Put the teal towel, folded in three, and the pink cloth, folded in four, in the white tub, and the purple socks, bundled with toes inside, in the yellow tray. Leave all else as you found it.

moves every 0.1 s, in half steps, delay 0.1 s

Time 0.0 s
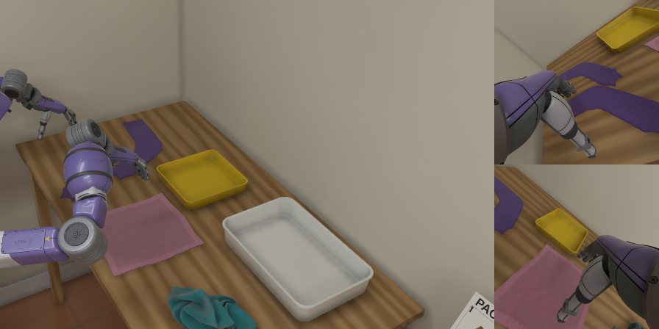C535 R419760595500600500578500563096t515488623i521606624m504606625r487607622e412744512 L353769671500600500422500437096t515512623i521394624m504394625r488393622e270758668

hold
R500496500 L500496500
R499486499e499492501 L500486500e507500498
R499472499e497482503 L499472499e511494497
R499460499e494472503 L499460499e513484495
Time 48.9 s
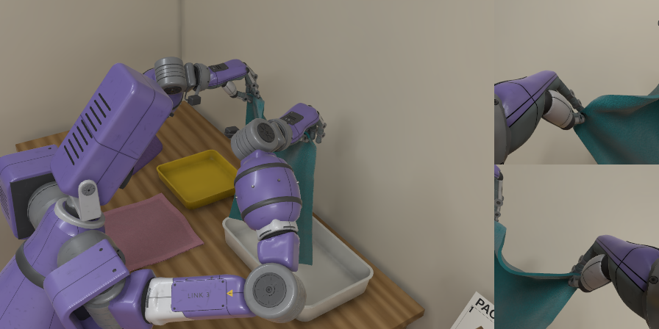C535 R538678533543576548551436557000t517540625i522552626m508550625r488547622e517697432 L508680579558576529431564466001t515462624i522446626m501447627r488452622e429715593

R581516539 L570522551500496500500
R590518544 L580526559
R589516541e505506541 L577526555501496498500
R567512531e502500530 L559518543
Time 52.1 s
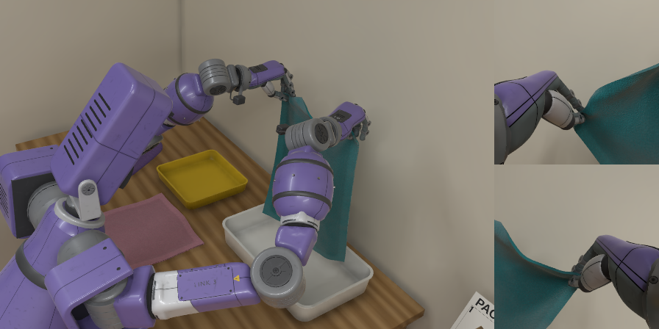C535 R564683545543577548551436557000t517540625i522552626m508550625r488547622e518700444 L530687596557576531433565464001t515462624i522446626m501447627r488452622e435718589

hold
hold
hold
hold
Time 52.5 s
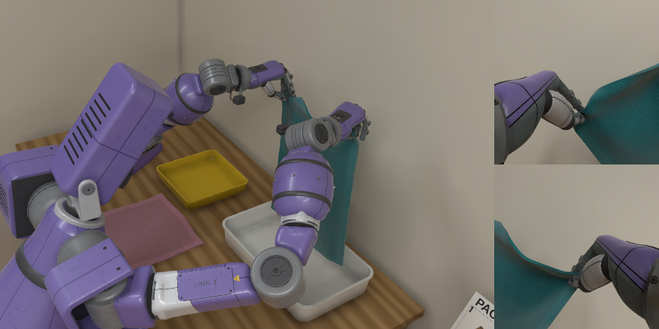C535 R564683545543577548551436557000t517540625i522552626m508550625r488547622e518700444 L530687596557576531433565464001t515462624i522446626m501447627r488452622e435718589

hold
hold
hold
hold
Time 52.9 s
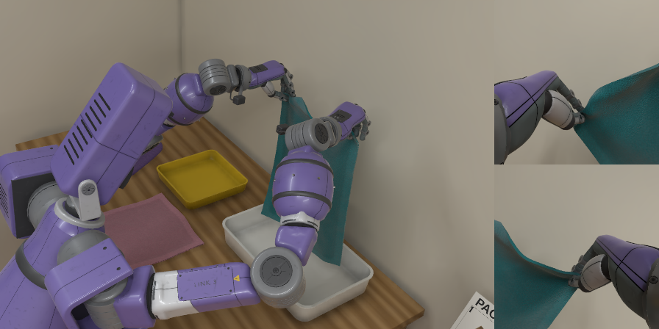C535 R564683545543577548551436557000t517540625i522552626m508550625r488547622e518700444 L530687596557576531433565464001t515462624i522446626m501447627r488452622e435718589

hold
hold
hold
hold
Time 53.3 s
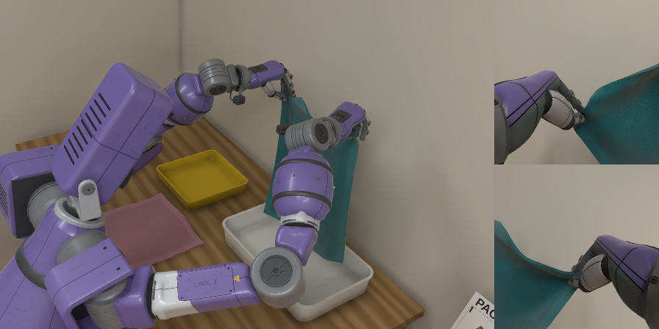C535 R564683545543577548551436557000t517540625i522552626m508550625r488547622e518700444 L530687596557576531433565464001t515462624i522446626m501447627r488452622e435718589

hold
hold
hold
hold
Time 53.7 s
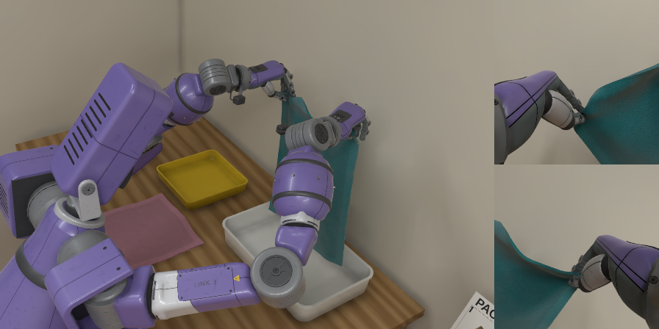C535 R564683545543577548551436557000t517540625i522552626m508550625r488547622e518700444 L530687596557576531433565464001t515462624i522446626m501447627r488452622e435718589

hold
hold
hold
hold
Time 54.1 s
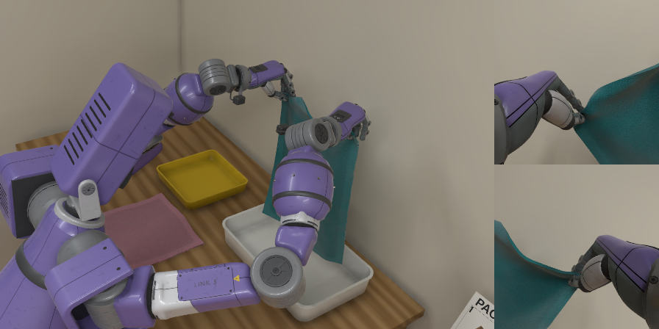C535 R564683545543577548551436557000t517540625i522552626m508550625r488547622e518700444 L530687596557576531433565464001t515462624i522446626m501447627r488452622e435718589

hold
hold
hold
hold
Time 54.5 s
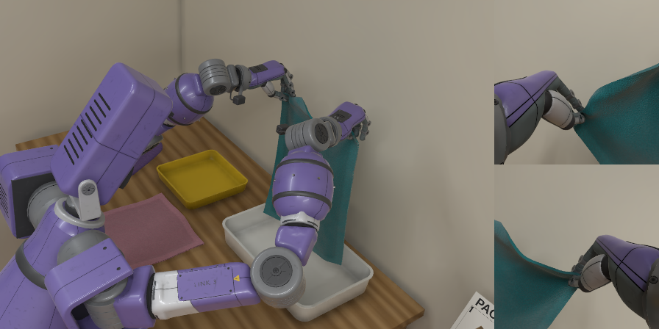C535 R564683545543577548551436557000t517540625i522552626m508550625r488547622e518700444 L530687596557576531433565464001t515462624i522446626m501447627r488452622e435718589

hold
hold
hold
hold
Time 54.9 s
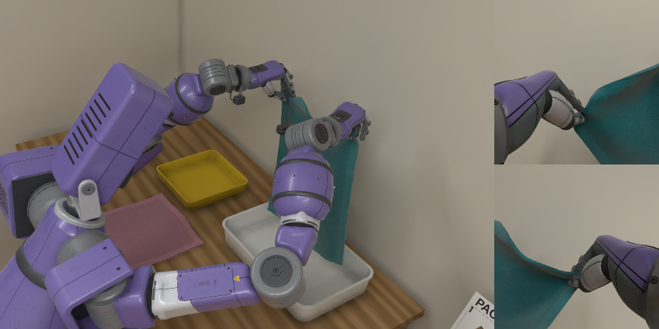C535 R564683545543577548551436557000t517540625i522552626m508550625r488547622e518700444 L530687596557576531433565464001t515462624i522446626m501447627r488452622e435718589

hold
hold
hold
hold
